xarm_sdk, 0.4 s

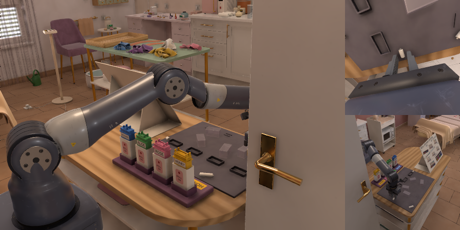R 682 -257 45, 0 0 -100, 99 -10 0, 26. Base. Camera -258 -742 647, 68 63 -38, 66 -75 -5
arm.set_servo_cartesian([681.8, -257.2, 45.0, 179.9, -0.3, 84.2])
arm.set_gripper_position(202)
base.move(0.0, 0.0, 0.0)

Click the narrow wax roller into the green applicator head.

arm.set_servo_cartesian([680.8, -256.9, 34.3, 179.9, -0.3, 84.1])
base.move(0.1, 0.1, 0.0)
